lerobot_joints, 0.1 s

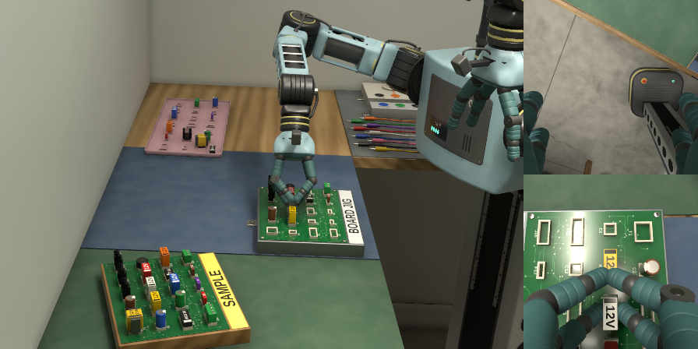R joints 109 41 -107 110 -80 52 -86, 482 -31 70, 22 44 -87, 90 -44 0, 0, tips 19 -7 129, 19 3 128, -19 11 131, -19 -12 131. L joints 168 47 -146 72 -51 115 -80, 403 403 355, 0 0 -100, 0 -100 0, 112, tips 19 66 131, 19 -66 131, -19 -66 131, -19 66 131. Torso joints 631. Base. Camera 1200 1217 755, -42 -81 -40, -90 44 5
{"right_j1.pos": 108.9, "right_j2.pos": 40.7, "right_j3.pos": -107.0, "right_j4.pos": 110.3, "right_j5.pos": -79.8, "right_j6.pos": 51.6, "right_j7.pos": -86.4, "right_grip.pos": 0, "right_thumb_x.pos": 18.7, "right_thumb_y.pos": -6.9, "right_thumb_z.pos": 128.6, "right_index_x.pos": 18.6, "right_index_y.pos": 3.5, "right_index_z.pos": 127.5, "right_middle_x.pos": -18.6, "right_middle_y.pos": 10.9, "right_middle_z.pos": 131.0, "right_ring_x.pos": -18.6, "right_ring_y.pos": -12.0, "right_ring_z.pos": 130.8, "left_j1.pos": 168.5, "left_j2.pos": 46.8, "left_j3.pos": -145.6, "left_j4.pos": 72.4, "left_j5.pos": -51.0, "left_j6.pos": 115.4, "left_j7.pos": -80.5, "left_grip.pos": 100, "left_thumb_x.pos": 18.6, "left_thumb_y.pos": 66.1, "left_thumb_z.pos": 131.1, "left_index_x.pos": 18.6, "left_index_y.pos": -66.1, "left_index_z.pos": 131.0, "left_middle_x.pos": -18.6, "left_middle_y.pos": -66.1, "left_middle_z.pos": 131.0, "left_ring_x.pos": -18.6, "left_ring_y.pos": 66.1, "left_ring_z.pos": 131.0, "t1.pos": 630.9, "forward.pos": 0.0, "left.pos": 0.0, "turn_left.pos": 0.0}

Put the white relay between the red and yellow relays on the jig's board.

{"right_j1.pos": 108.6, "right_j2.pos": 40.8, "right_j3.pos": -107.2, "right_j4.pos": 110.4, "right_j5.pos": -80.2, "right_j6.pos": 51.3, "right_j7.pos": -86.4, "right_grip.pos": 0, "right_thumb_x.pos": 18.7, "right_thumb_y.pos": -7.4, "right_thumb_z.pos": 128.6, "right_index_x.pos": 18.6, "right_index_y.pos": 4.0, "right_index_z.pos": 127.1, "right_middle_x.pos": -18.6, "right_middle_y.pos": 2.5, "right_middle_z.pos": 127.6, "right_ring_x.pos": -18.6, "right_ring_y.pos": -3.6, "right_ring_z.pos": 127.4, "left_j1.pos": 168.4, "left_j2.pos": 46.8, "left_j3.pos": -145.6, "left_j4.pos": 72.4, "left_j5.pos": -51.0, "left_j6.pos": 115.4, "left_j7.pos": -80.5, "left_grip.pos": 100, "left_thumb_x.pos": 18.6, "left_thumb_y.pos": 66.1, "left_thumb_z.pos": 131.1, "left_index_x.pos": 18.6, "left_index_y.pos": -66.1, "left_index_z.pos": 131.0, "left_middle_x.pos": -18.6, "left_middle_y.pos": -66.1, "left_middle_z.pos": 131.0, "left_ring_x.pos": -18.6, "left_ring_y.pos": 66.1, "left_ring_z.pos": 131.0, "t1.pos": 630.9, "forward.pos": -0.1, "left.pos": 0.0, "turn_left.pos": 0.0}
